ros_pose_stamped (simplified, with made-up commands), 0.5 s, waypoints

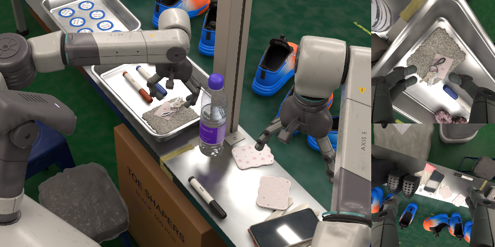R 583 -347 312, 0 0 -100, 0 100 0, 126, tips 0 -75 146, 12 74 147, -12 74 147. L 790 92 53, 0 0 -100, -42 91 0, 58, tips 0 38 137, 12 -38 140, -12 -38 139. Camera -162 -609 1182, 57 40 -72, 59 -81 2
right_pose: {position: {x: 0.5827, y: -0.3472, z: 0.3116}, orientation: {x: 0.000, y: -1.000, z: -0.001, w: 0.001}}
right_gripper: {position: 0.1261}
right_thumb: {thumb_x: 0.0000, thumb_y: -0.0749, thumb_z: 0.1456}
right_index: {index_x: 0.0115, index_y: 0.0736, index_z: 0.1467}
right_middle: {middle_x: -0.0115, middle_y: 0.0736, middle_z: 0.1467}
left_pose: {position: {x: 0.7899, y: 0.0915, z: 0.0530}, orientation: {x: 0.216, y: -0.976, z: -0.001, w: 0.001}}
left_gripper: {position: 0.0583}
left_thumb: {thumb_x: 0.0000, thumb_y: 0.0375, thumb_z: 0.1368}
left_index: {index_x: 0.0115, index_y: -0.0379, index_z: 0.1396}
left_middle: {middle_x: -0.0115, middle_y: -0.0378, middle_z: 0.1393}

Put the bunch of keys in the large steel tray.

right_pose: {position: {x: 0.5828, y: -0.3468, z: 0.3117}, orientation: {x: 0.000, y: -1.000, z: 0.000, w: 0.001}}
left_pose: {position: {x: 0.7893, y: 0.0908, z: 0.1328}, orientation: {x: 0.214, y: -0.977, z: -0.004, w: 0.001}}
left_gripper: {position: 0.0698}
left_thumb: {thumb_x: 0.0000, thumb_y: 0.0443, thumb_z: 0.1441}
left_index: {index_x: 0.0115, index_y: -0.0426, index_z: 0.1453}
left_middle: {middle_x: -0.0115, middle_y: -0.0432, middle_z: 0.1453}
